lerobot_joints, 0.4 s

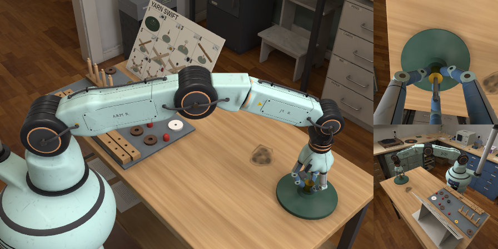R joints 53 68 40 4 69 -113, 413 -561 55, 0 1 -100, 52 85 0, 22, tips 0 -19 146, 17 9 146, -16 10 146. Torso joints 317. Base. Camera -504 -771 1039, 62 44 -65, 57 -82 -1
{"j1.pos": 53.2, "j2.pos": 68.0, "j3.pos": 40.2, "j4.pos": 4.0, "j5.pos": 69.4, "j6.pos": -113.1, "grip.pos": 16, "thumb_x.pos": 0.0, "thumb_y.pos": -19.5, "thumb_z.pos": 146.4, "index_x.pos": 16.8, "index_y.pos": 8.9, "index_z.pos": 146.1, "middle_x.pos": -15.9, "middle_y.pos": 9.7, "middle_z.pos": 146.2, "t1.pos": 317.0, "forward.pos": 0.0, "left.pos": 0.0, "turn_left.pos": 0.0}

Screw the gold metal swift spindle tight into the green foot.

{"j1.pos": 53.1, "j2.pos": 67.5, "j3.pos": 41.0, "j4.pos": 3.8, "j5.pos": 69.1, "j6.pos": -60.0, "grip.pos": 5, "thumb_x.pos": 0.0, "thumb_y.pos": -3.8, "thumb_z.pos": 138.9, "index_x.pos": -1.3, "index_y.pos": -0.7, "index_z.pos": 135.9, "middle_x.pos": 2.1, "middle_y.pos": -1.6, "middle_z.pos": 135.2, "t1.pos": 317.0, "forward.pos": -0.1, "left.pos": 0.3, "turn_left.pos": 0.0}
